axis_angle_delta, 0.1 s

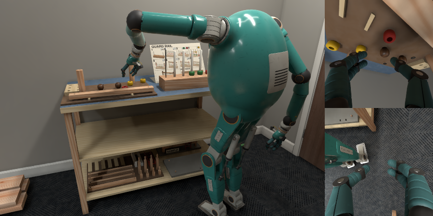R -99 -324 413, 30 13 -94, -24 -95 -21, 39, tips 0 -29 145, 12 28 147, -12 28 147. L 560 374 918, 52 10 -85, -18 98 0, 52, tips 0 35 145, 12 -34 147, -12 -34 146. Base. Camera -697 1055 1237, 74 -56 -37, -61 -79 -1

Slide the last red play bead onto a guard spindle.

right position: 0.0 0.0 0.0; gripper: 4.0; thumb: 0.0 0.0 0.0; index: 0.0 0.0 0.0; middle: 0.0 0.0 0.0
left position: -0.6 2.6 -3.0; rotation: 0.10 -0.13 0.99 3.0; gripper: 5.3; thumb: 0.0 0.1 0.0; index: 0.0 0.0 -0.1; middle: 0.0 0.0 0.0
base: 0.0 0.0 0.0
